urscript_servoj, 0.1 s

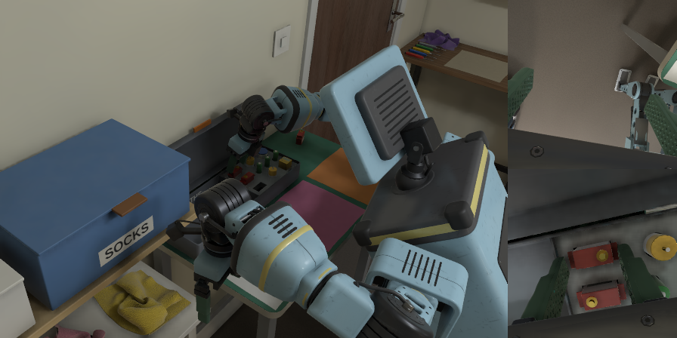R joints 137 19 -86 77 -98 93 -113, 654 -100 93, 29 -5 -96, -18 -98 0, 49. L joints 40 125 14 101 129 -98 18, 404 450 232, 0 0 -100, 0 -100 0, 110. Torso joints 242. Base. Camera 112 1002 966, 33 -74 -59, -90 -44 6
servoj([2.3889, 0.3349, -1.4950, 1.3415, -1.7165, 1.6199, -1.9694]) # right
rq_move(141) # right
servoj([0.7029, 2.1902, 0.2473, 1.7693, 2.2453, -1.7075, 0.3079]) # left
rq_move(0) # left
set_torso([0.242])
set_base([0.000, 0.000, 0.0000])

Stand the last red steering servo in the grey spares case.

servoj([2.4216, 0.3463, -1.4761, 1.3386, -1.6937, 1.6539, -1.9856]) # right
set_base([0.000, 0.000, -0.0001])
